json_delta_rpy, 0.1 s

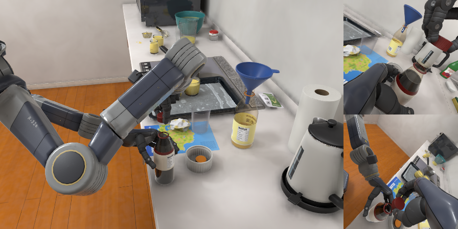R 384 -465 237, 0 0 -100, 58 82 0, 23, tips 15 29 124, 24 67 125, 6 67 125, -10 43 56, -22 42 51. L 383 -464 92, -14 -90 -42, -99 16 0, 80, tips 15 1 124, 21 -95 125, 4 -94 125, -13 -95 121, -27 -96 107. Camera -144 -864 678, 68 48 -55, 57 -82 -1

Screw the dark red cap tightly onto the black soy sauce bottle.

{"right": {"grip": 0.08}, "left": {"grip": 0.76, "thumb": {"thumb_x": -0.1, "thumb_y": -4.8, "thumb_z": 0.6}, "index": {"index_x": 0.1, "index_y": 5.5, "index_z": 0.3}, "middle": {"middle_x": 0.0, "middle_y": 5.2, "middle_z": 0.0}, "ring": {"ring_x": 0.0, "ring_y": 4.8, "ring_z": 0.0}, "little": {"little_x": -0.1, "little_y": 4.0, "little_z": 1.9}}}
